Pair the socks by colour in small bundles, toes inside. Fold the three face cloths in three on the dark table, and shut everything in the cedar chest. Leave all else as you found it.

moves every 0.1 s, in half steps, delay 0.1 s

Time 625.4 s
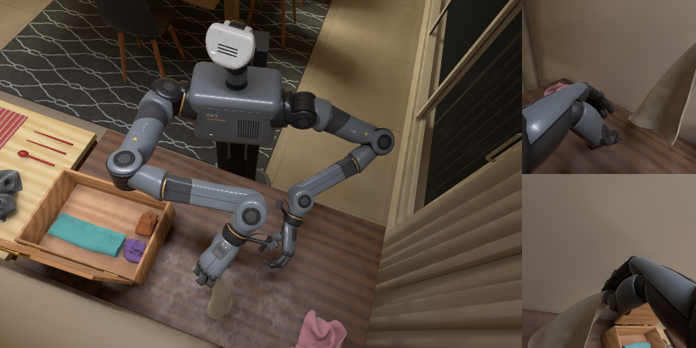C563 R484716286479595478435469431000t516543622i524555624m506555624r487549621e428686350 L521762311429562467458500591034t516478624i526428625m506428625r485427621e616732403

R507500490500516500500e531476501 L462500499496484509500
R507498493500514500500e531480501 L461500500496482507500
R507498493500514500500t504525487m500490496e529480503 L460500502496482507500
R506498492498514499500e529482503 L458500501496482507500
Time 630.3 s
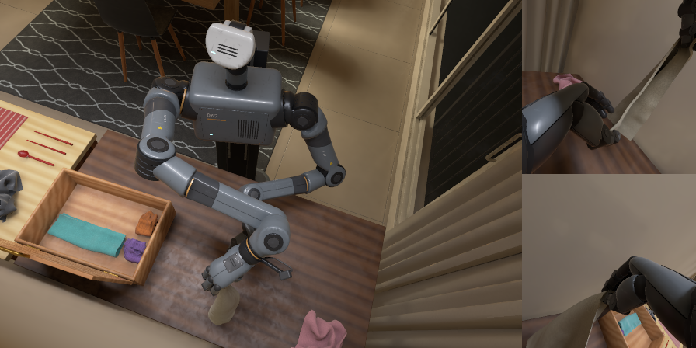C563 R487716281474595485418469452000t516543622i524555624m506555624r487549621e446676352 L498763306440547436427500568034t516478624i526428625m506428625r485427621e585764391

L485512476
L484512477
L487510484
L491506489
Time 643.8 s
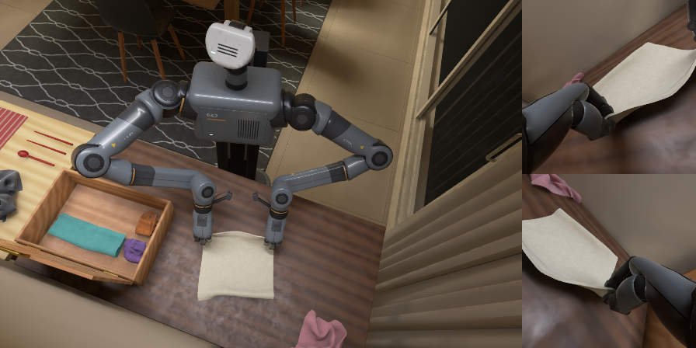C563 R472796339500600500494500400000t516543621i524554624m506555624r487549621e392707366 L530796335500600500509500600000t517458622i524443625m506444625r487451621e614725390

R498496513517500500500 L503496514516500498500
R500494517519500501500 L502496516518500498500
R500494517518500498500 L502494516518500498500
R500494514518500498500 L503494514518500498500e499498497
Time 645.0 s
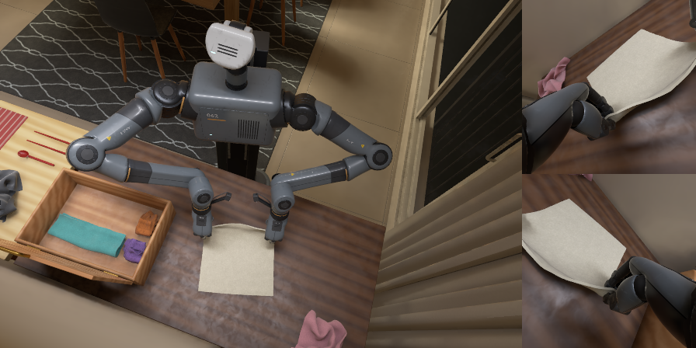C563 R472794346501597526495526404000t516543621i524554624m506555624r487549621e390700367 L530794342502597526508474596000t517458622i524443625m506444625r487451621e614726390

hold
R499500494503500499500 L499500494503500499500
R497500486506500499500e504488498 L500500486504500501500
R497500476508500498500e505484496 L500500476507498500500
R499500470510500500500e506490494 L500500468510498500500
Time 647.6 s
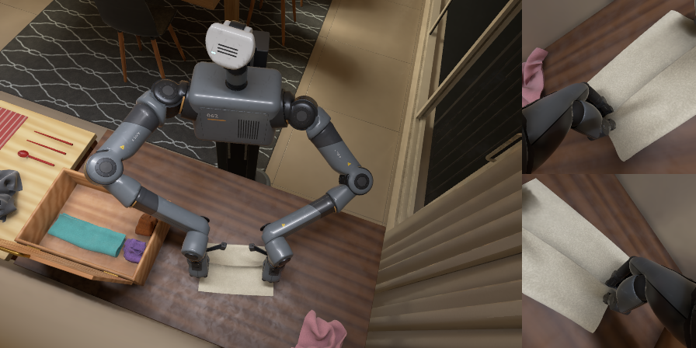C563 R470806318503587550495550414000t516543621i524554624m506555624r487549621e403704358 L529806314503587550506450586000t517458622i524443625m506444625r487451621e597735370

R501500513t504517493i499488495m500494497r500503500e500492500 L500498510t503481492i499514494m500507497r500497500
R501498506t502501499i500499498m500501499r499507500 Lt501497498i500504497m500500498r499492500
R501498503t501490502i501506500m500506500r499509500 L501498503t500508501i500496499m500495499r499488500
R499498502t501492502i500503500m500502500 Lt500506502i500499500m500499500r499494500
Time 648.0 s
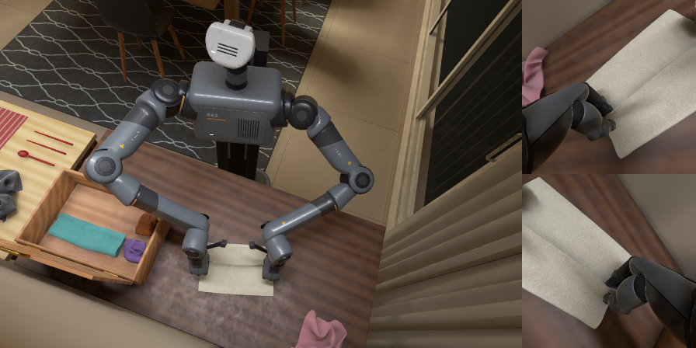C563 R470806320502587550495550414001t516541622i524558624m506558624r487555621e403703358 L529806316503587550506450586001t517460622i524442624m506442624r487444621e598735371

R500496500t501488502i501506500m500505500r499507500 L500496500t500511502i500495501m500495501r499494500
R502496501t500494501i500503500m500503500 L499496502t500506500i500496500m500497500
R501496503t500494500i500505500m500505500r499506500 L501496503t500506500i500495500m500495500r500495500
R501496503t500498500i500502500r500503500 L502496501t500501500i500499500m500499500r500499500
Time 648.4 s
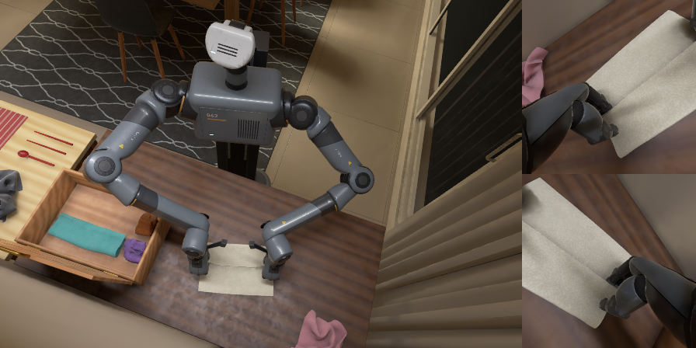C563 R470805320502587550495550414016t517530624i525563624m506562624r486563621e403702358 L529805316504587550506450586015t517469623i525437625m506437624r486437621e598735371

R499496502t500496500i500504500m500505500r500505500 L502496501t500504500i500496500m500495500r500495500
R500496500t500498500m500503500r500502500 L500496500t500502500i500498500m500498500r500497500
R501492496497500501500t500495500i501506500m500505500r500505500 L499492497497500501500t500506500i501494500m500494500r499494500
R501486488493500500500 L498484489494500501500
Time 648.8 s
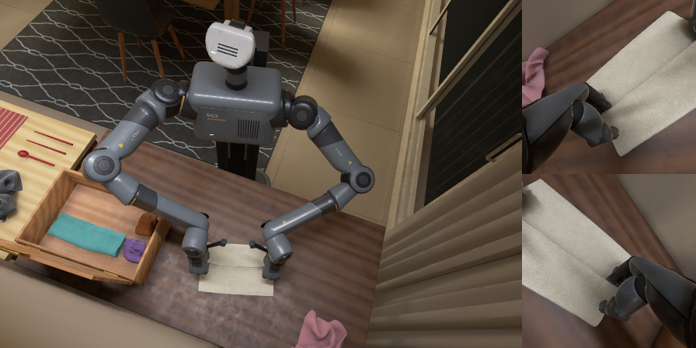C563 R470804320502587550495550413023t517528624i525566624m506567624r486567621e403702358 L529804316503587549506450587021t517472624i525434625m506434625r486434621e598734371

R499478480488500499500 L499478480490500500500
R498474474486500500500 L498474474484500502500
R499476470482500502500t500499500 L499476470480500501500
R502480468479500503500 L498482467479500503500
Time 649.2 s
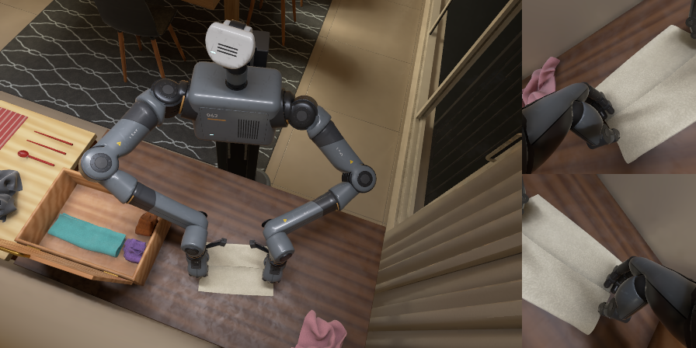C563 R470799314502592540495540408030t517524624i526570624m506570624r485570621e401700359 L529799310503592539507461592030t517476624i526430625m506430625r485430621e599733371

R502486468477500502500 L498486467477500502500
R502488468476500500500 L497488469477500502500e507498504
R501492469476500500500 L497490469476500503500e505498503
R501494467476500500500 L498492467474500502500
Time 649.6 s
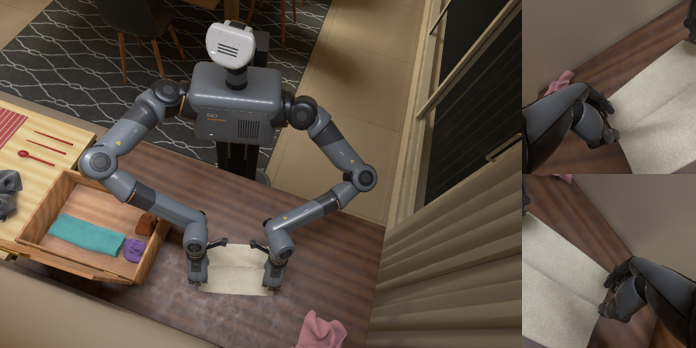C563 R470797307501597525495525403030t517524624i526570624m506570624r485570621e401700359 L528797303502597525507475596030t517476624i526430625m506430625r485430621e600733371

R502498465477500502500 L498500467477500502500
R502504465477500502500e506514494 L496506466477500502500
R501510467477502502500 L499510466479500503500
R500512468480502501500 L498512467481500504500
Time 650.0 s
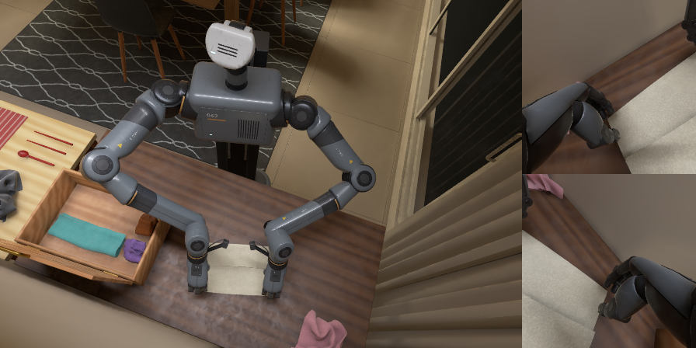C563 R470797298500600506494506400030t517524624i526570624m506570624r485570621e402704359 L528798294501600506508494600030t517476624i526430625m506430625r485430621e600735373

R501512477487502501500 L498510477484500502500
R501508484490500500500 L499508487490498500500
L500504493
L499502497
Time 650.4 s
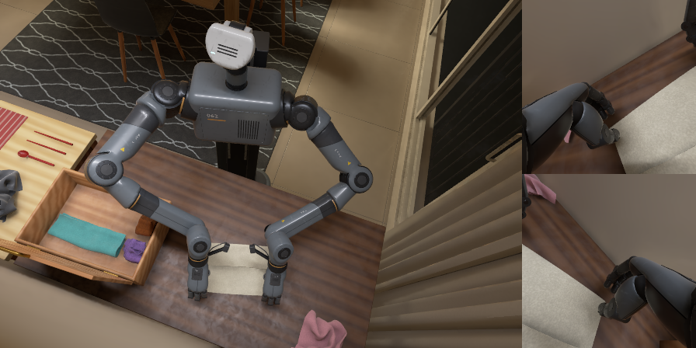C563 R471799294500600498493498400030t517524624i526570624m506570624r485570621e402707358 L528799290500600499507501600030t517476624i526430625m506430625r485430621e598738373

R500502500
hold
L500500500
R500504500 L501504498
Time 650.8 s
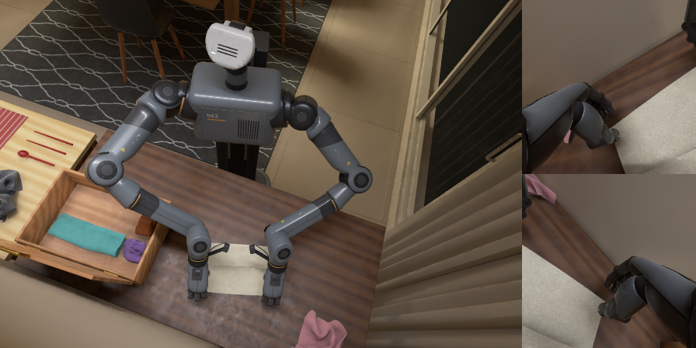C563 R471799294500600498493498400030t517524624i526570624m506570624r485570621e403707358 L528799290500600498507502600030t517476624i526430625m506430625r485430621e598738373

R500508500 L501508498
R501514498 L502514497
R501520498 L502520497
R501526498 L502524497
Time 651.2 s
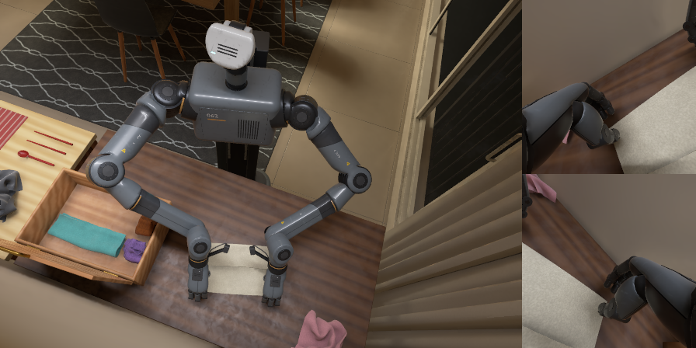C563 R471802294500600498493498400030t517524624i526570624m506570624r485570621e403709358 L528802289500600498507502600030t517476624i526430625m506430625r485430621e598739373

R500528500 L501526498
R500526500 L500524500
R500520500e511508495 L500522500
R500516500 L500516500
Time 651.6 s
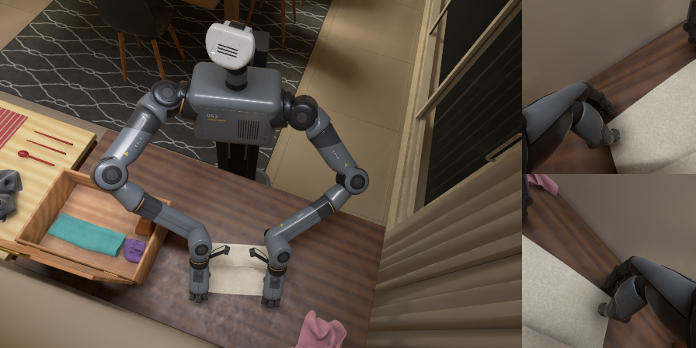C563 R471808294500600498493498400030t517524624i526570624m506570624r485570621e405713358 L528808289500600499507501600030t517476624i526430625m506430625r485430621e596742374

R500510500 L500510500
L500508500
hold
Lt501500500
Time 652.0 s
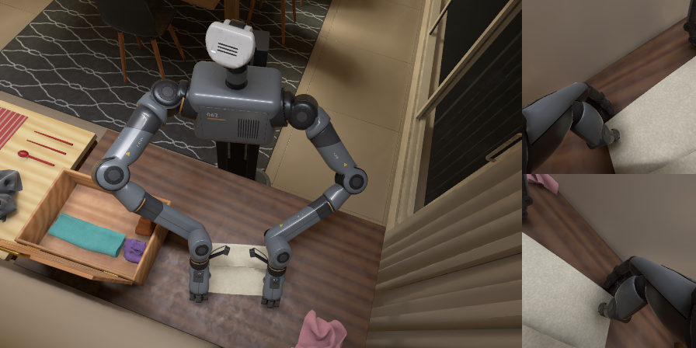C563 R471809294500600498493498400030t516524623i526570624m506570624r485570621e405713358 L528808289500600498507502600030t516476623i526430625m506430625r485430621e596742374

Rt501499500 Lt501500500
Rt501501500i500498500m500498500r500498500 Lt501499500i500501500r500502500
R500506500t501503500i500499500m500499500r500495500 Lt501494499i500503499m500502499r501506500
R499506502t501510498i500496499m500498499 L501508503497500501500t501498500i500503500m500502500r500502500
R501506503t500503500i500497500m500497500r500498500 Lt501496500i500502500m500501500r500504500
R499506502497502501500t501506499i500497500m500498500r500498500 Lt502488497i499507498m500503499
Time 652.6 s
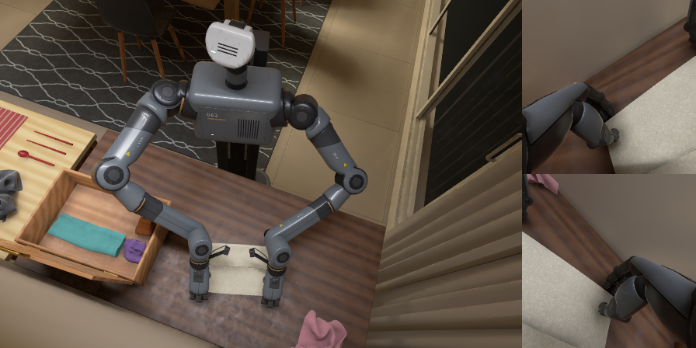C563 R471809294500600498493498400023t517529623i525568624m506568624r486566621e405713358 L528808289500600498507502600026t516474623i525433625m506432624r486434621e596742374

Rt502515496i499492498m500495499r500498500 L502508501497500501500t501497501i500503500m500504500r500502500
R499506502497500501500t503527490i499485495m500492497r500497500 L501506503t500498501i500503501r500502500
R501504503t503525489i499486495m500492497r500497500 Lt500500502i500501501m500504501r500502500
R501502503497500501500t502517493i499489497m500493499r500497500 L501508503497500501500t500498499i500503499m500501499r500504500
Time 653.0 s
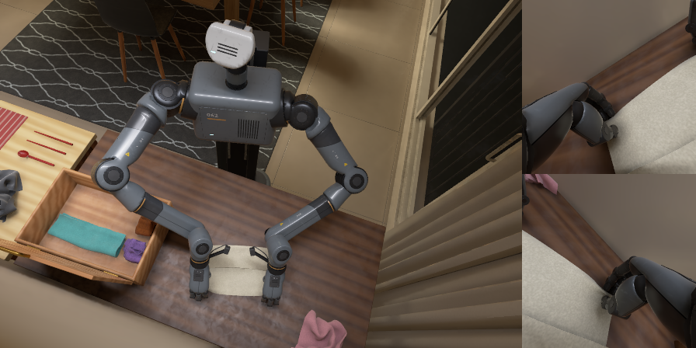C563 R471809294500600496493496400002t518542619i525560622m506561622r486563621e405714358 L528808289499600496507504600016t517468623i525437625m506435624r486437621e596742375

R501500503496500499500m500495499r500497500 L501508506496500499500t502484495i499510497m500506498r500505500
R501502503496500499500t502517492i499488496m500495499r500497500 L501508506496500499500t504473489i499516494m500509497r500505500
R501502503494500501500t502519491i499486495m500493498r500496500 L501506503494500501500t504474488i499515494m500509497
L502504501494500501500t503478490
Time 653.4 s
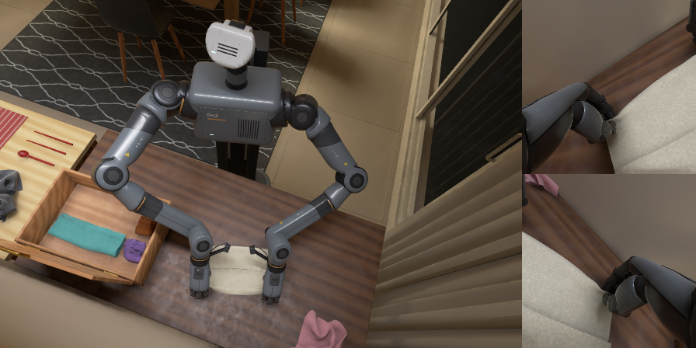C563 R471809295500600494493494400001t518543620i525560623m506559623r486560621e404715358 L528809290500600494507506600002t517460621i524443623m506441623r486442621e597743376

R499502502497500501500i499485495 Li499514495r500502500
Rt503520491m500493498r500499500 L502504501t503478490m500506498
R500502500i499484495r500499500 Lt503478490i499516494r500502500
Rt503521490i499484494r500498500 Lt503477490m500507498r500502500
